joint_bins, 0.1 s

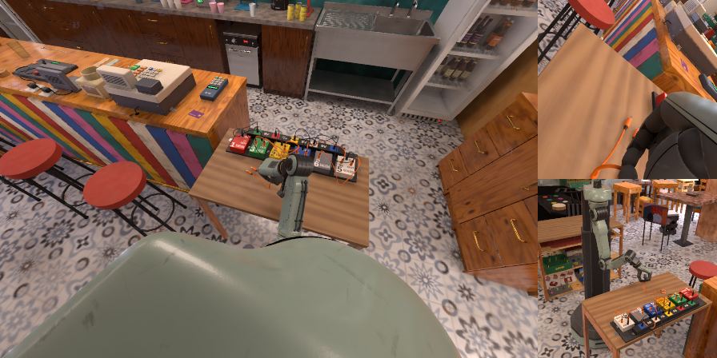R joints -28 9 122 29 -103 -55, 442 302 89, 19 1 -98, -4 100 0, 0, tips 22 47 130, 25 63 131, 8 54 78, -13 51 70. Torso joints 625. Base. Head 38 57. Camera 86 43 772, 44 34 -84, 61 -79 0

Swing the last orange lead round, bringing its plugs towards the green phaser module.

135 126 120 135 128 123 0 128 128 128 128 128 128 128 128 128 128 128 128 128 128 128 128 128 128
